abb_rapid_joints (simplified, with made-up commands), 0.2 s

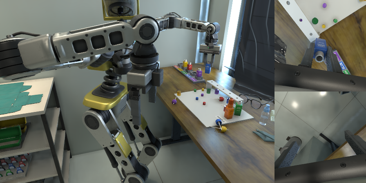R joints 33 102 -15 128 -71 98 -146, 282 -370 287, 0 0 -100, 0 100 0, 110. L joints 104 80 -108 105 -88 85 -74, 392 408 172, 0 -1 -100, -99 15 0, 27. Torso joints 388. Base. Camera 451 -810 569, -36 82 -44, 92 38 -3
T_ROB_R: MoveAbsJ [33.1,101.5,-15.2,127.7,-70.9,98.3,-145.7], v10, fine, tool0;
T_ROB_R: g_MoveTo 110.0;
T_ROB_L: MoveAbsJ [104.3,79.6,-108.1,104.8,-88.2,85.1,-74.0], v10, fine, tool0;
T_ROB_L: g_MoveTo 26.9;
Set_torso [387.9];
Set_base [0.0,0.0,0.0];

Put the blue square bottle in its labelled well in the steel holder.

T_ROB_R: MoveAbsJ [33.1,101.5,-15.1,127.7,-70.9,98.3,-145.7], v10, fine, tool0;
T_ROB_L: MoveAbsJ [104.1,87.5,-106.8,102.7,-90.0,87.2,-71.0], v400, fine, tool0;
T_ROB_L: g_MoveTo 0.0;
Set_base [-0.1,-0.1,0.0];
